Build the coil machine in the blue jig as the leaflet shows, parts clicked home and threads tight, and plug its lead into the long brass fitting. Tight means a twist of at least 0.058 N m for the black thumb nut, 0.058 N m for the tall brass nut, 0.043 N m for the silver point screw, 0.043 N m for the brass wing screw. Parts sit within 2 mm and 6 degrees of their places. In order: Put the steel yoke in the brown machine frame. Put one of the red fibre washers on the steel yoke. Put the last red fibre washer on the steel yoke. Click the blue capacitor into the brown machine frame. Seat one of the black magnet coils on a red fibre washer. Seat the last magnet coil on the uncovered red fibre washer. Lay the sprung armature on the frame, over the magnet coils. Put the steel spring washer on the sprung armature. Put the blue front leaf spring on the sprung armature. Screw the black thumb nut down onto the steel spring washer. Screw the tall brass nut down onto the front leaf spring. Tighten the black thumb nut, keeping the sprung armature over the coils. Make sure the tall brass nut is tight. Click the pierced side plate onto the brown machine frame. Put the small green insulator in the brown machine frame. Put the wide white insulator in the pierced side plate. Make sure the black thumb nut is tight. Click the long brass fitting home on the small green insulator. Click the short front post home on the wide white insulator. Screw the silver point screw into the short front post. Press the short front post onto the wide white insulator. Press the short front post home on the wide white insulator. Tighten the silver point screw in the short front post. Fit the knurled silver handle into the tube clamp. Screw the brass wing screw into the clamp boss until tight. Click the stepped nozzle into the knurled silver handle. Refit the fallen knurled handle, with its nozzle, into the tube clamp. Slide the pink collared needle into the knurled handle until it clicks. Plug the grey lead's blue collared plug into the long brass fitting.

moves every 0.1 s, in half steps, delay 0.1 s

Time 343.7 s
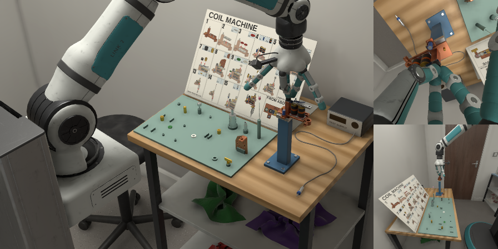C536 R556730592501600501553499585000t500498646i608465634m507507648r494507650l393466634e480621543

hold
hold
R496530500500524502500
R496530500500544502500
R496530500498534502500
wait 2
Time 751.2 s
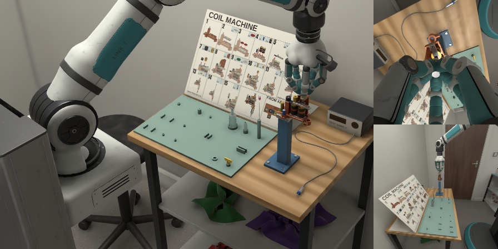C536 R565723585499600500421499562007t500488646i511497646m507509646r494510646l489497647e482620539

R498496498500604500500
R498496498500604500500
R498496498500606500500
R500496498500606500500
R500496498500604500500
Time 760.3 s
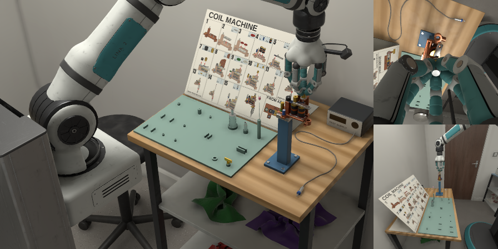C536 R565722585499600500403499477010t500487647i513496647m508510648r493510648l488496648e483621539

Rt500510494i488504492m491488491r509488491l517505491
Ri488504491m491488491
hold
hold
R500498496502506500500
R500500496500520500500
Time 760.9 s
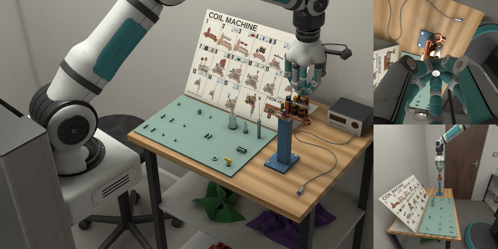C536 R565723585499600500403499477008t500488646i512496646m507510647r493509647l489496647e483621539

R500500496500554498500
R498498498500586498500t500511494i486505491m490487490r509487490l518505489
R498498498500602500500t500512493i484505490m489485489r510485489l519506488
R500500496500604500500i483506489m488485488r511485488l520506487
R500498496500604500500
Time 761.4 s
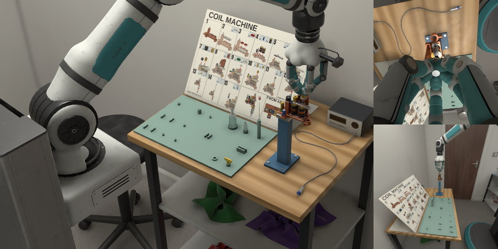C536 R565723585500600500406500533007t500488646i512496646m507509647r494509646l489496647e482620539

R498498496500604500500
R498498498500606500500
R498498498500606500500
R498498498500604500500
R498498498500604500500
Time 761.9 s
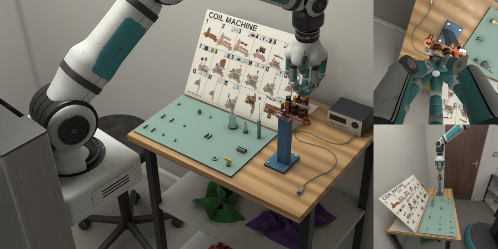C536 R565723585500600501474500596007t500488646i512496646m507510647r494509646l489497647e482620539

R498498498500604500500
R498498498500606500500
R498498498502606500500
R498498498502604500500
R498498498500604502500
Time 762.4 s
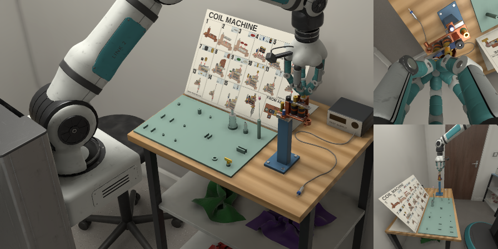C536 R565723584501600500572499570007t500488646i512496646m507510647r494509646l489497647e482620539

R498498498500604502500r510485489l520504488
R498498498500606500500
R498498498500606498500
R498498498500604500500
R500498498502604500500
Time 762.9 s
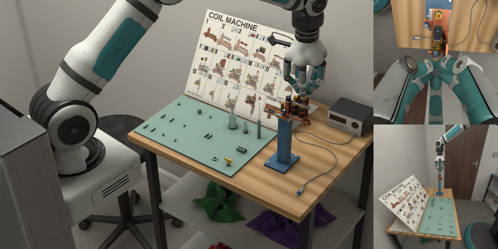C536 R565723584501600499598499481007t500488646i512496646m507510647r494509646l490496647e482620539

R500498498500604500500
R498498498500604500500
R500498498500606498500
R500498498500606498500
R500498498500604500500
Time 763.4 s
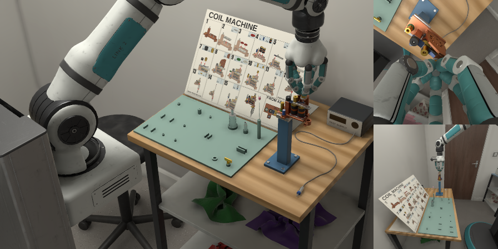C536 R565723584500600499540499408007t500488646i512496646m507509647r493509646l490496647e482620539

R500498498500604500500
R500498498500604498500t500513492i483505489l520506487
R500498498500604498500
R500498498500604500500
R500498498500578500500
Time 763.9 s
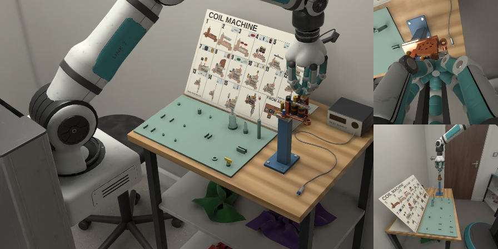C536 R565723585499600499448499415007t500488646i511496646m507510647r493509646l489496647e483621539

R500498498500538500500
hold
hold
Rt500512493m488486489r510486490l519505488
Rt500506497i492502495m494493495r505493495l509502495
Rt500499500i500500501m500499500r500499500l501500500
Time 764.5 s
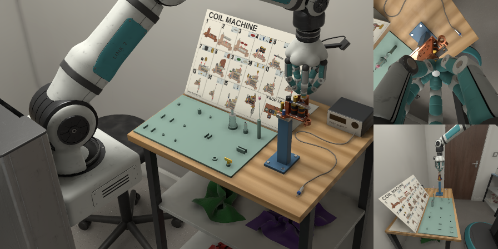C536 R565723585499600499427499431010t500487647i513496647m508511647r493510647l488496648e483621539

Ri501500500m501500500r500501500l499500500
Rm500501500
Rt500500499i501500499m500501499r500500499l500500499
Rt500499499i501499499m501501499r499501499l499499499
Rt500495500i505498500m503504499r497504499l495498499
R498498496t500495500r496505499l493497499
Ri503499500r497503500l495498499
Ri501500500l498499500
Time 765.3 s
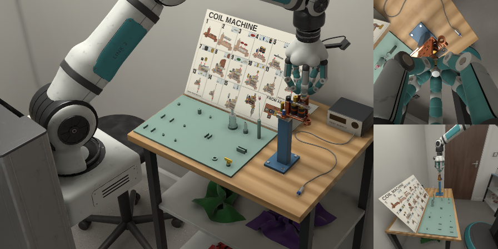C536 R565723584499600499427499431020t500482646i517494646m510514646r490515646l483494646e483621539

R498498498500472500500
R500498498500430500500
R500498500502404500500
R498498500502396500500
R498498498500394500500
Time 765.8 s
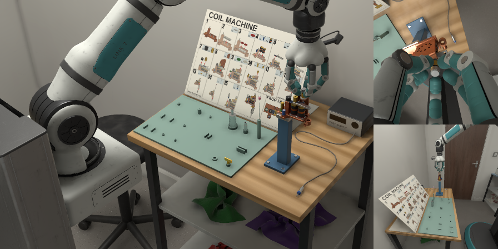C536 R565723585499600499471499404022t500481646i517494646m511515646r489515646l482494647e483621539

R498498498500394500500
R498498498500394500500
R500498498502394500500
R500498498502394500500
R500498496500394500500
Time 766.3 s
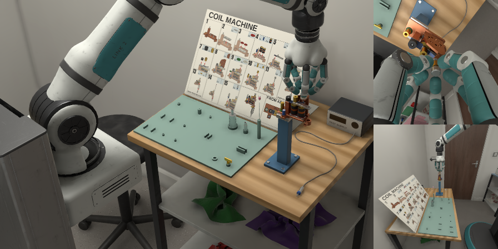C536 R565723585500600500564500423022t500481646i517494646m511515646r489515646l482494647e482620539

R498498498500394500500
R498498498500394500500
R498498498500394500500
R498498498500394500500
R498498498500394500500
